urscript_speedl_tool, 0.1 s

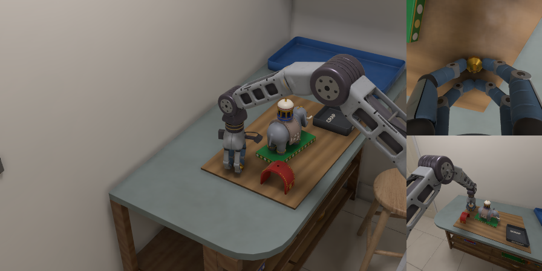R 52 1107 1394, -1 100 0, -28 0 -96, 20, tips 18 -17 147, 18 19 146, -18 7 143, -18 -7 143. Base. Camera 1131, -3 58 82, 100 5 0

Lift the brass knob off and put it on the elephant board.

speedl(in_tool([0.000, 0.000, 0.000, 0.00, 0.00, 0.00]), a=5)
rq_move(212)
set_thumb([0.000, 0.000, 0.000])
set_index([0.000, 0.000, 0.000])
set_middle([0.000, 0.000, 0.000])
set_ring([0.000, 0.000, 0.000])
set_base([0.000, 0.000, 0.00])
